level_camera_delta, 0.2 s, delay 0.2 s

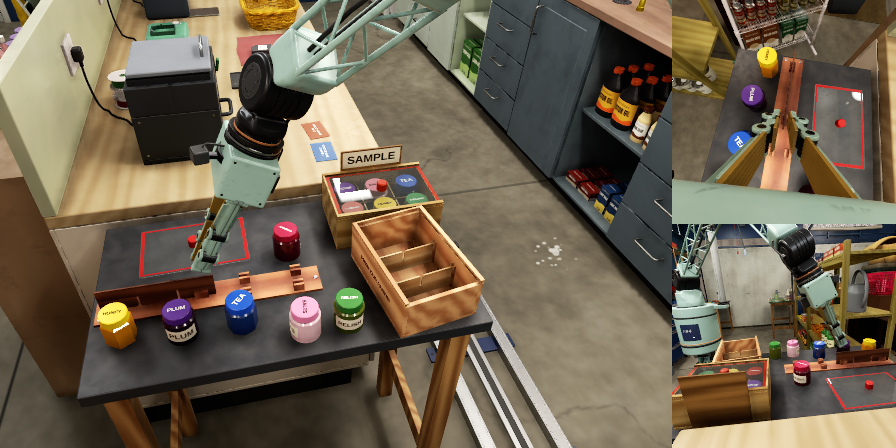R -233 633 661, -44 89 -12, -25 1 97, 16. Base. Camera 740, 0 64 76, 100 0 0

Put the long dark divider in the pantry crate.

R431508487501503503500 B500500500
